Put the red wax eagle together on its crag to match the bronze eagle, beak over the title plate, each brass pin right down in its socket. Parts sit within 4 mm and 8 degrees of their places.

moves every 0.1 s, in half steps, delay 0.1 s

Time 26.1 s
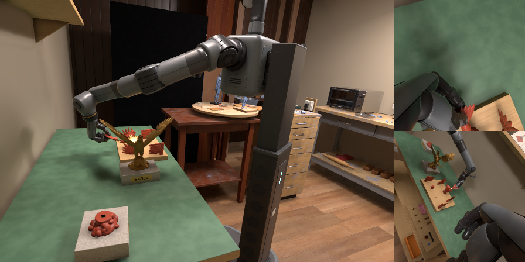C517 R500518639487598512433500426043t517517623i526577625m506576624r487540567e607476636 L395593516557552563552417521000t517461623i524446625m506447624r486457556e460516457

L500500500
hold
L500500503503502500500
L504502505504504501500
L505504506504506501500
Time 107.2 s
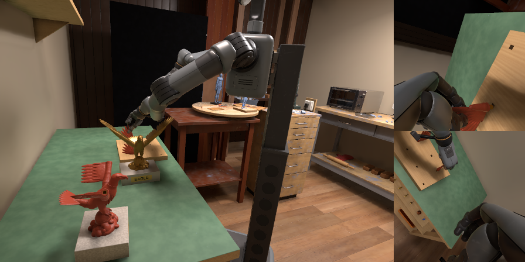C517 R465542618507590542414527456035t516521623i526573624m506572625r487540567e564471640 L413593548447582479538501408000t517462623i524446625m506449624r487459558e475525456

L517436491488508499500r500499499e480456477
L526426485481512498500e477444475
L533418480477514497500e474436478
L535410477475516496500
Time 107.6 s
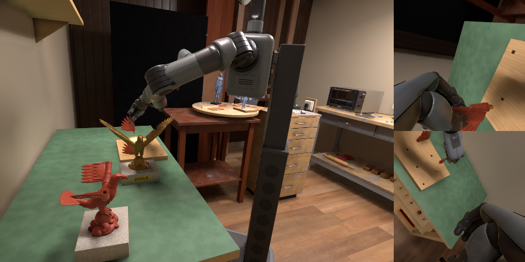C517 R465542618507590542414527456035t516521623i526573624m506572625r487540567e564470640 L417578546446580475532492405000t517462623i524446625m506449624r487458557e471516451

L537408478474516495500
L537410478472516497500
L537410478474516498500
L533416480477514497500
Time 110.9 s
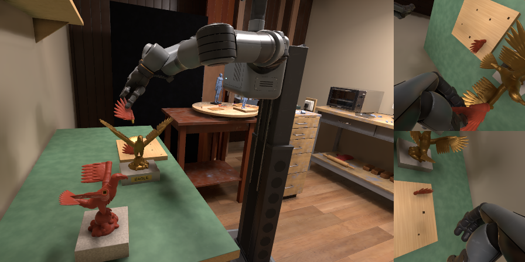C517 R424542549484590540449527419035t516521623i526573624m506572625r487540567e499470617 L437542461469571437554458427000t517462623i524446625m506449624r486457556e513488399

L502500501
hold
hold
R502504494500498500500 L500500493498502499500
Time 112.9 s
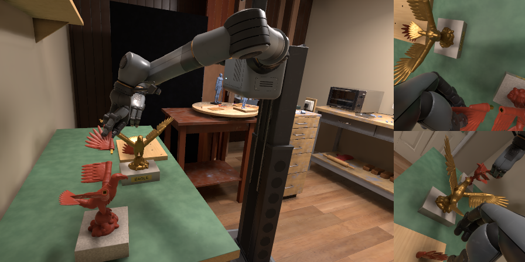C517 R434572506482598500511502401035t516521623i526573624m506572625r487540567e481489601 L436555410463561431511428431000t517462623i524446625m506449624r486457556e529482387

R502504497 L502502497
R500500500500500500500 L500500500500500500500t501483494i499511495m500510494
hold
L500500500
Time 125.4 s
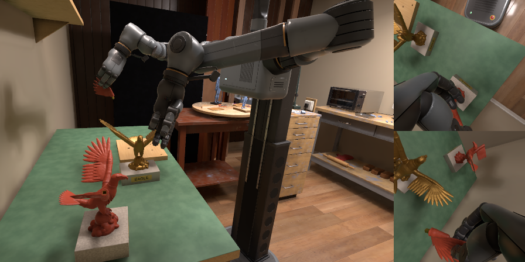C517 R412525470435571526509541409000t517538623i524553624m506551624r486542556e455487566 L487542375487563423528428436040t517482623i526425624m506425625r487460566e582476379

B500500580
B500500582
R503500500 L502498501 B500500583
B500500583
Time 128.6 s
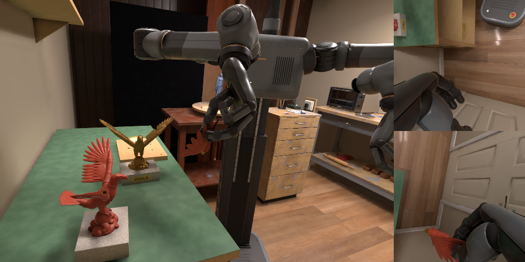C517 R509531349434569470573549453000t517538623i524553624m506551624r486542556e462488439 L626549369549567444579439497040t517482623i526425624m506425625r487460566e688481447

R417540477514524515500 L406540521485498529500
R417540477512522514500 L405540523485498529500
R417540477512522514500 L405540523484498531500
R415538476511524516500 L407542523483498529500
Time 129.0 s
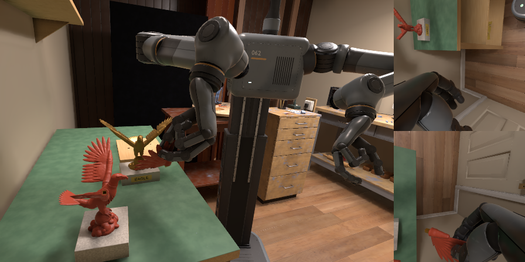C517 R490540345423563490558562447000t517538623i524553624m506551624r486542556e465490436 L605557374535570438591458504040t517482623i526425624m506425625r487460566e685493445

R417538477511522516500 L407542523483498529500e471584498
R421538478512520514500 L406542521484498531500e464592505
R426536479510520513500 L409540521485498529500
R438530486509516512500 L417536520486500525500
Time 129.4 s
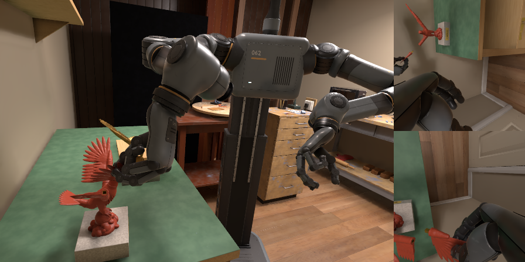C517 R471549340417555510541573445000t517538623i524553624m506551624r486542556e472494431 L584566379520569431598481510040t517482623i526425624m506425625r487460566e679512444

R453524492506512509500 L431532518487500520500
R472518501504506505500 L452522514491500516500
R487514508500502503500 L471514508493500510500
R494508508 L486506505496500505500
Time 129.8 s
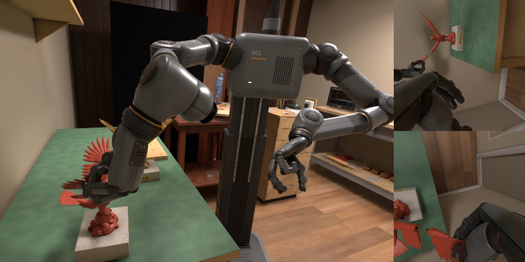C517 R460555339415548521531578446000t517538623i524553624m506551624r486542556e479497426 L568573382510566425599497512040t517482623i526425624m506425625r487460566e670529449

L496502502
hold
hold
Rt501518493r500501500
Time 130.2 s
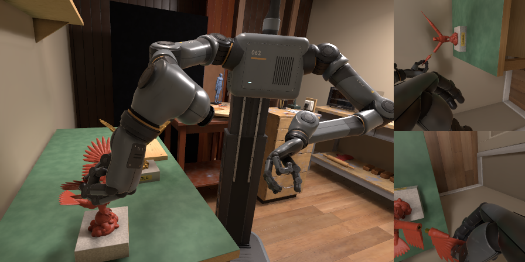C517 R459556340415548521530578445000t517538623i524553624m506551624r486542556e477498427 L566573383509565424599500512040t517482623i526425624m506425625r487460566e669531450

hold
R502500501 L500500500
R503500500
R503500500
hold
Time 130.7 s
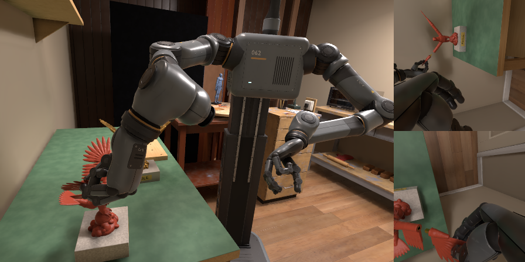C517 R459556340415548521530578445000t516538623i524553624m506551624r486543556e478498427 L566574382509565424599500512040t517482623i526425624m506425625r487460566e669531450

hold
R496506505501500498500
R492514507504498498500
R494516508
R496514509e492496504
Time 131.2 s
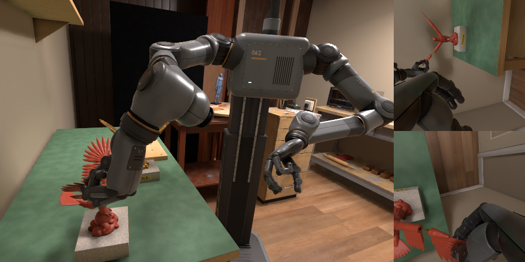C517 R459557340415548521531579447000t516538623i524553624m506551624r486543556e477498427 L566574382509565424599500512040t517482623i526425624m506425625r487460566e669531450

R497506508
R500500503
hold
hold
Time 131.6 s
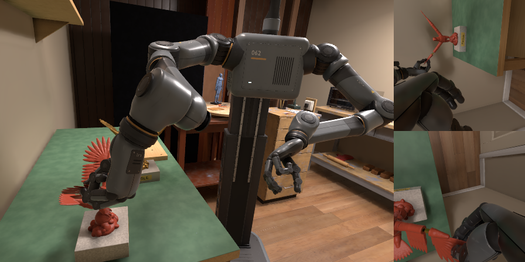C517 R458559342415548521531579447000t516538623i524553624m506551624r486543556e476498428 L566574382509565424599500512040t517482623i526425624m506425625r487460566e669531450

hold
R499502504500498500500
R498506506
R497506508
R500504507
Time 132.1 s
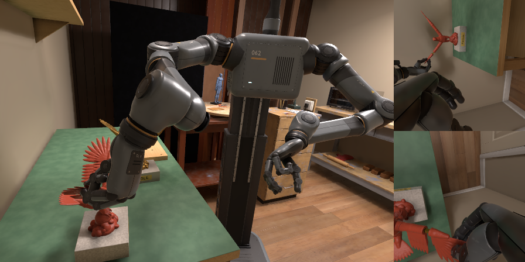C517 R458560343415548520532579447000t516538623i524553624m506551624r486543556e475498429 L566574382509565424599500512040t517482623i526425624m506425625r487460566e669531450

R500504507502500501500
R501506508502498501500
R501506508
R501504508499498502500
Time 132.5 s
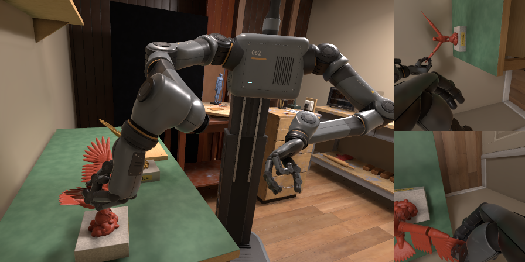C517 R458561344414548520532579448000t516538623i524553624m506551624r486543556e474498430 L566574382509565424599500512040t517482623i526425624m506425625r487460566e669531450

R502504507499498502500
R502504507499498502500
R502502504
hold
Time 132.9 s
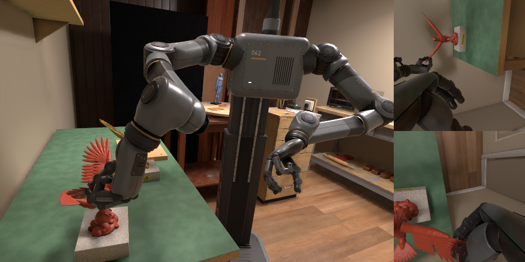C517 R458562345413547518532579448000t516538623i524553624m506551624r486543556e472498431 L566574382509565424599500512040t517482623i526425624m506425625r487460566e669531450

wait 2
Rt501513495i500494498m500492496
Rt500505499i500498500m500497499
Rt500499500i500501500m500501500
Rt500499500m500501500
Rt500499499i500502499m500502499
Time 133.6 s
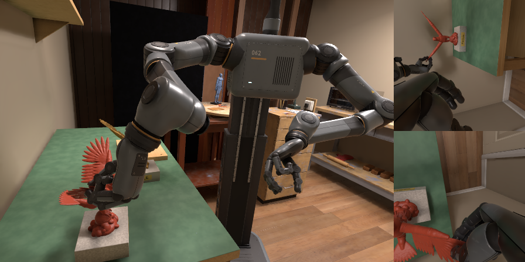C517 R458562345413547518532579448001t516536623i524555624m506552625r486543556e472498431 L566574382509565424599500512040t517482623i526425624m506425625r487460566e669531450

Rt500498500i500502500m500502500
Rt500496500i500504500m500504500
hold
R502500501t500499500
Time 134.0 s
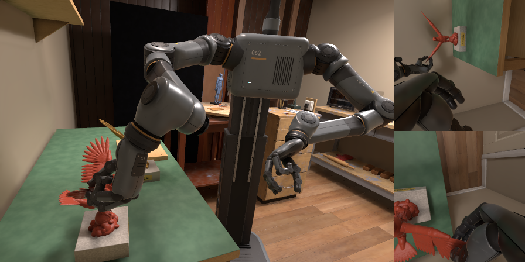C517 R458562346414547518532579448007t516533623i524558624m506555625r486543556e472498431 L566574382509565424599500512040t517482623i526425624m506425625r487460566e669531450

Rt500502500m500502500r500499501
Rt500501500i500501500m500505500r500499505
Ri500502501r500497506
Rr500498507
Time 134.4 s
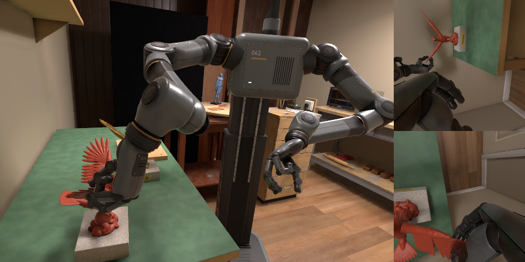C517 R458562346413547518532579448010t516533623i525559624m506559625r487542559e472498431 L566574382509565424599500512040t517482623i526425624m506425625r487460566e669531450

Rt500499501r500499505
Rr500500504
R501498498t501497501i500503500m500503500 Lt500503500i500497500m500497500
R510494497t501492500i501509500m500508500 Lt500508500i501492500m500491500
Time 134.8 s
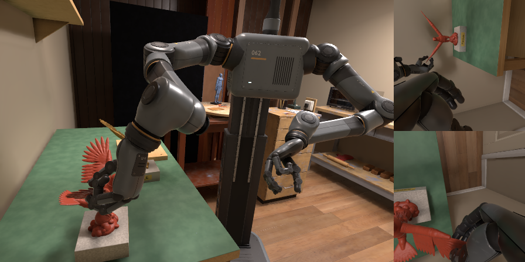C517 R458562346413547518532579448013t516532624i525561625m506561625r487540566e472498431 L566574382509565424599500512040t517482623i526425624m506425625r487460566e669531450

R524488495t500486500i501514500m500513500 Lt500509500i501491500m500491500
R540478493t500483500i502516500m500516500 Lt500507500
R551470489t500483500i501515500m500516500 Lm500497500
R550466490
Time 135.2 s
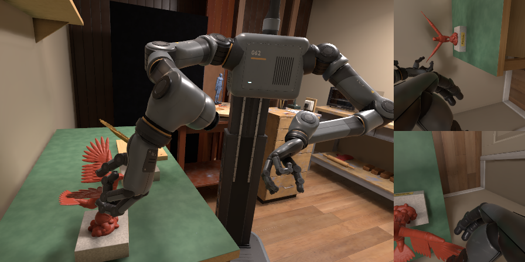C517 R465559344414547518532579448044t517517624i526577625m506577625r487540567e473498430 L566574382509565424599500512058t517491624i527416624m506416625r487460566e669531450

R542458491
R524448495
R508436499
R500422500
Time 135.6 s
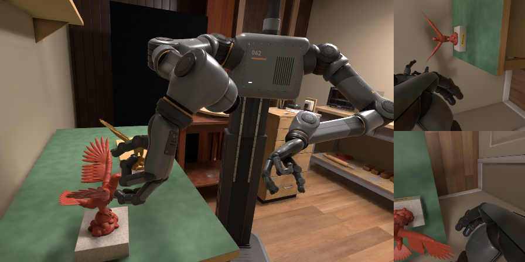C517 R472548343413547518532579448059t517508624i527584625m506585625r487540567e476495428 L566574382509565424599500512060t517491623i527415624m506415625r487460566e669531450

R500412500
R502418501
R502432501e498466499
R500452500
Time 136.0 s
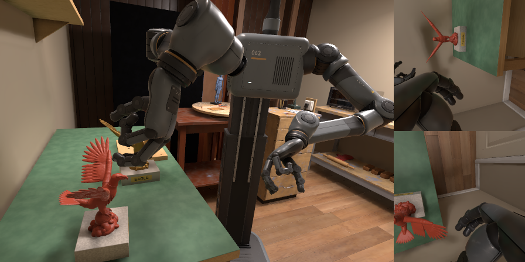C517 R472531343413547518532579448060t517508624i527584625m506585625r487540567e475488428 L566574382509565424599500512060t517491623i527415624m506415625r487460566e669531450

R500470500
R497486500
hold
R500500500
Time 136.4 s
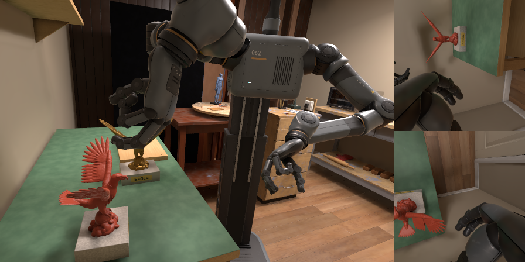C517 R472525343413547518532579448060t517508624i527584625m506585625r487540567e475485428 L566574382509565424599500512060t517491623i527415624m506415625r487460566e669531450

hold
hold
hold
hold
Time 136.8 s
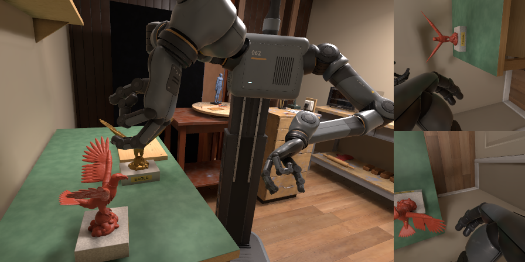C517 R472525343413547518532579448060t517508624i527584625m506585625r487540567e475485427 L566574382509565424599500512060t517491623i527415624m506415625r487460566e669531450

hold
hold
hold
hold
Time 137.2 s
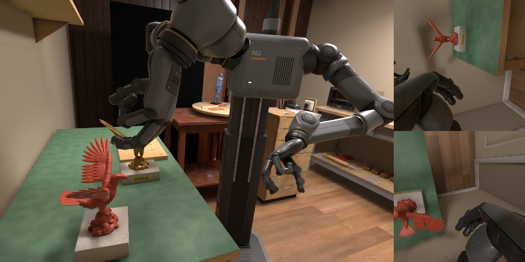C517 R472525343413547518532579448060t517508624i527584625m506585625r487540567e475485427 L566574382509565424599500512060t517491623i527415624m506415625r487460566e669531450

done
